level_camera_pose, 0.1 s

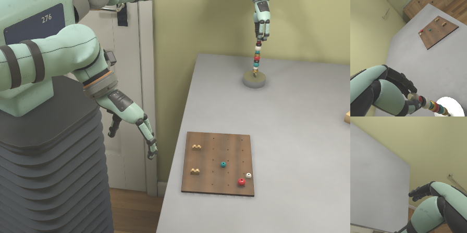R -80 567 681, 0 100 0, 84 0 -55, 81, tips 13 -10 103, 18 89 104, 3 90 105. L 284 694 1384, 0 100 0, -24 0 97, 11, tips 13 -27 104, 20 -50 105, 5 -51 104. Base. Camera 875, 0 60 80, 100 0 0
R480642420500600500584500445081t500500500i500500500m500500500 L571673596500600500476500597011t500500500i500500500m500500500 B500500500

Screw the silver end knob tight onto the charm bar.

L571674596500600500477500597000t499490497i499503499m500503498
